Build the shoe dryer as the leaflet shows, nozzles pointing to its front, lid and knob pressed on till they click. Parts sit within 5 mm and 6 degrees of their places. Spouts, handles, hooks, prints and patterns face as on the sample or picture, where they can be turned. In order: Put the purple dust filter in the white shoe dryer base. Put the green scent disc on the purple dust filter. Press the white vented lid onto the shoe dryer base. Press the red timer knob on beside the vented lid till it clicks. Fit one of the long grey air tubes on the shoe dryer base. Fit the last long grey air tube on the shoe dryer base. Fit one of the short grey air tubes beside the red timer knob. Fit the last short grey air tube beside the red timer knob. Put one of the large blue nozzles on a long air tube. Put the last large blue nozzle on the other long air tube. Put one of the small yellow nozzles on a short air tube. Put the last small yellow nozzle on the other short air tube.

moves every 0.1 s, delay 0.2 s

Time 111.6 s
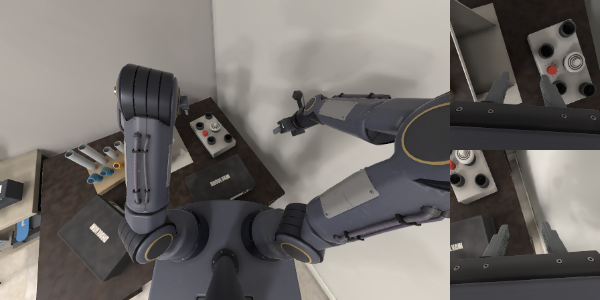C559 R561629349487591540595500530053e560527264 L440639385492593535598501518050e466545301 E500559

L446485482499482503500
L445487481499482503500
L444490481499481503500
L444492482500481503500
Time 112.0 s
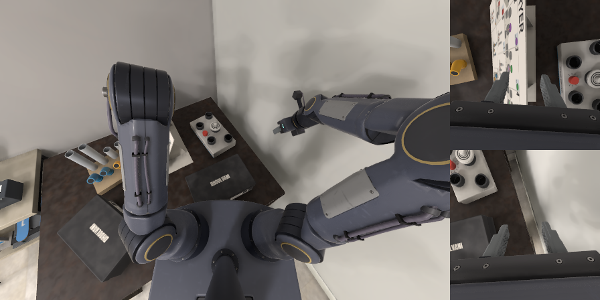C559 R561629349487591540595500530053e560527264 L418631378480593530590505544050e464542298 E500559

L443495481501481504500
L443497480502481504500e491509513
L444500481502482504500
L443502481502482505500
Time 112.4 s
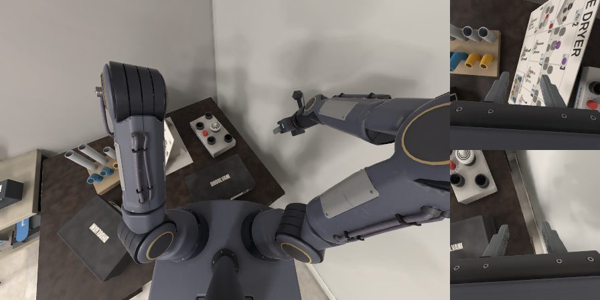C559 R561629349487591540595500530053e560527264 L394628370469592523575508566050e460543301 E500559

L444505481503481505500
L445506481503482505500
L445509481503482506500
L446511482504482506500
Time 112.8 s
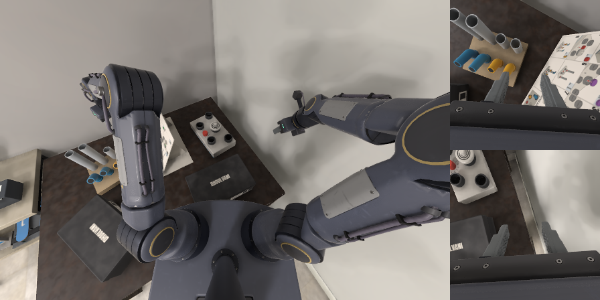C559 R561629349487591540595500530053e560527263 L370630363458589516553510584050e454548308 E500559

L447514482505482506500e478526522
L447516482505483506500e476529521
L448521483505483507500
L451525484506484507500
